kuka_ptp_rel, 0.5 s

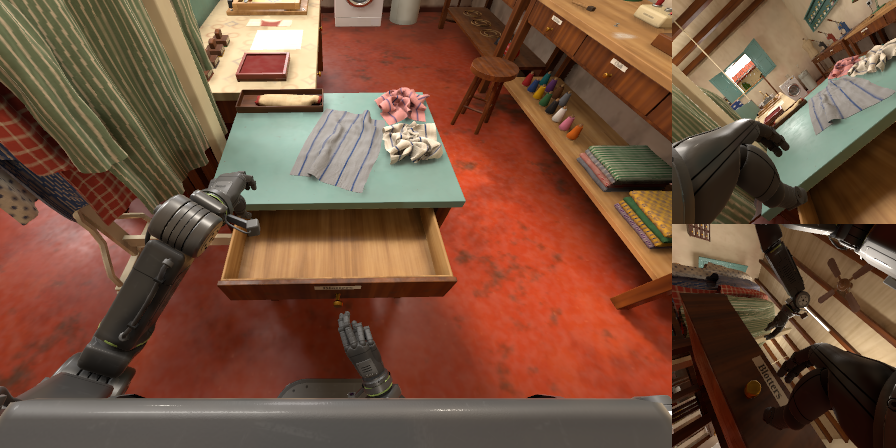R joints -7 27 -70 83 -134 -72 115, 294 -32 713, 97 16 -18, 9 45 89, 40, tips 13 13 105, 20 66 106, 6 66 105, -8 34 55, -18 32 50. L joints 10 32 -18 135 7 -78 36, 490 186 913, 37 -5 -93, -93 0 -37, 50, tips 13 -8 105, 20 -70 105, 5 -71 106, -8 -34 55, -18 -33 50. Torso joints 680. Base. Head 0 54. Camera 125 0 1340, 58 0 -81, 0 -100 0

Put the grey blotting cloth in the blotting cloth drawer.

R: PTP_REL {A1 -2.87, A2 3.42, A3 1.81, A4 10.00, A5 6.13, A6 5.95, A7 -2.23}
R: GRIP(49.9)
R: SET_thumb({thumb_x -0.4, thumb_y -4.4, thumb_z 0.0})
R: SET_index({index_x 0.3, index_y 4.4, index_z 0.0})
R: SET_middle({middle_x 0.7, middle_y 4.6, middle_z 0.0})
L: GRIP(50.0)
